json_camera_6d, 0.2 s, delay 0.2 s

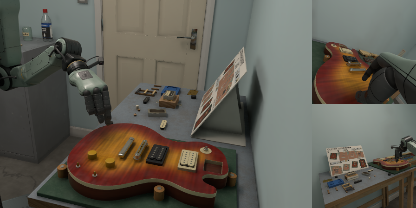R -161 45 862, 21 96 19, 50 6 -86, 18, tips 19 30 149, 20 82 150, 8 52 89, -14 49 79. Base. Camera 498, 5 -92 -39
{"arm": {"position": [-0.161, 0.045, 0.862], "rotation": [0.838, -0.282, 0.468, 0.503, 0.061, -0.862], "gripper": 0.018, "thumb": [0.019, 0.030, 0.149], "index": [0.020, 0.082, 0.150], "middle": [0.008, 0.052, 0.089], "ring": [-0.014, 0.049, 0.079]}, "base": [0.000, 0.000, 0.000]}

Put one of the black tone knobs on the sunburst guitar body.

{"arm": {"position": [-0.162, 0.030, 0.907], "rotation": [0.479, -0.304, 0.824, 0.846, -0.091, -0.525], "gripper": 0.019, "thumb": [0.019, 0.030, 0.149], "index": [0.020, 0.083, 0.150], "middle": [0.008, 0.052, 0.089], "ring": [-0.014, 0.048, 0.079]}, "base": [0.000, 0.000, 0.000]}
